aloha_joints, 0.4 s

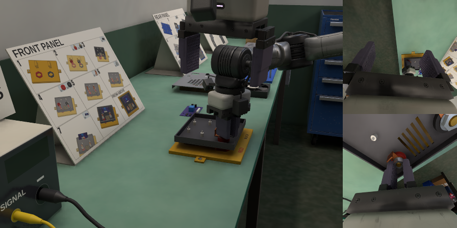R joints 65 46 -70 107 -107 96 107, 503 -227 59, 0 0 -100, -77 -64 0, 16. L joints 104 30 -87 91 103 -97 123, 547 114 294, 1 -5 -100, 87 -49 4, 94. Torso joints 241. Camera 585 619 410, 6 -94 -34, -100 -7 0
[1.822, 0.516, -1.519, 1.581, 1.805, -1.692, 2.149, 1.00, 1.134, 0.799, -1.230, 1.860, -1.861, 1.673, 1.875, 0.17, 0.241]

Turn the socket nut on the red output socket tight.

[1.822, 0.515, -1.519, 1.580, 1.805, -1.692, 2.148, 1.00, 1.117, 0.781, -1.202, 1.841, -1.873, 1.693, 2.169, 0.00, 0.241]
